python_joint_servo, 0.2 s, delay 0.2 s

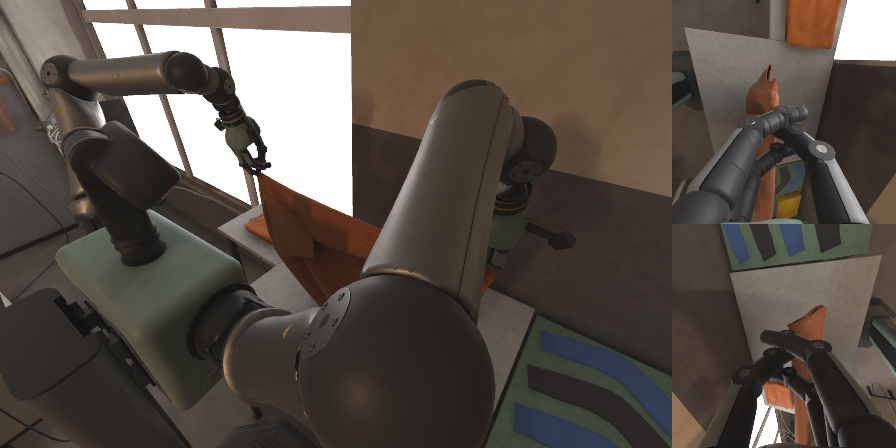R joints 19 139 3 110 -72 47 -58, 405 -456 545, 31 1 -95, -95 6 -31, 0, tips 0 5 143, 23 -15 138, 0 15 151, -23 -15 138. L joints 162 33 -115 116 -77 42 -15, 442 155 546, 32 0 -95, 95 -6 32, 0, tips 0 -7 141, 23 15 138, 0 -19 152, -23 13 138. Torso joints 786. Base. Camera -70 -500 924, 64 50 -59, 59 -81 -4
right.servo_j([0.329, 2.420, 0.056, 1.918, -1.256, 0.820, -1.009])
right.gripper.move(0.000)
right.move_thumb(0.000, 0.005, 0.143)
right.move_index(0.023, -0.015, 0.138)
right.move_middle(0.000, 0.015, 0.151)
right.move_ring(-0.023, -0.015, 0.138)
left.servo_j([2.831, 0.568, -2.002, 2.021, -1.352, 0.740, -0.268])
left.gripper.move(0.000)
left.move_thumb(0.000, -0.007, 0.141)
left.move_index(0.023, 0.015, 0.138)
left.move_middle(0.000, -0.019, 0.152)
left.move_ring(-0.023, 0.013, 0.138)
torso.move(0.786)
base.move(0.000, 0.000, 0.000)

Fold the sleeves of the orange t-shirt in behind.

right.servo_j([0.307, 2.433, 0.063, 1.885, -1.252, 0.831, -1.022])
right.move_thumb(0.000, 0.027, 0.124)
right.move_index(0.023, -0.014, 0.138)
right.move_middle(0.000, -0.018, 0.135)
left.servo_j([2.833, 0.563, -2.007, 1.994, -1.357, 0.739, -0.289])
left.move_thumb(0.000, -0.026, 0.124)
left.move_middle(0.000, 0.017, 0.136)
